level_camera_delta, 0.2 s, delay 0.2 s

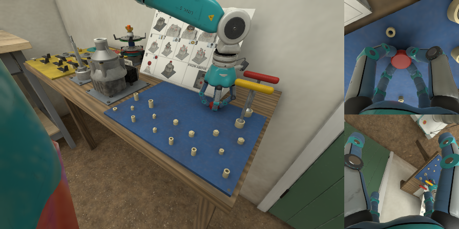R 394 -211 -61, 0 100 0, -68 0 73, 126, tips 0 -73 123, 72 0 123, 0 72 123, -72 0 123. L 134 262 395, 0 100 1, 97 0 -25, 26, tips 0 19 122, 20 0 123, 0 -21 123, -20 0 123. Base. Head 47 37. Camera 1090, 0 61 79, 100 0 0

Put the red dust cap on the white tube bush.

R500500500 L483478506500500500485t500488494i481500490m500519491r519500490 B500500500 E500500
